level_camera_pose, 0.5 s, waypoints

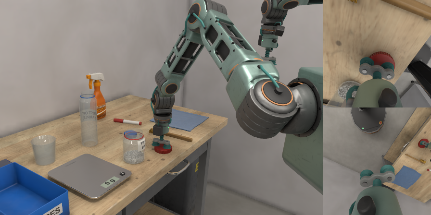R 376 168 999, 0 100 0, -98 0 -20, 40. L 17 497 986, 0 100 -1, 90 0 -44, 0. Camera 1412, 1 33 95, 100 -4 0
R594542500500600500402500480040 L504624496500600499590500456000

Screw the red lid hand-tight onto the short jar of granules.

L503602495499600499598500478000
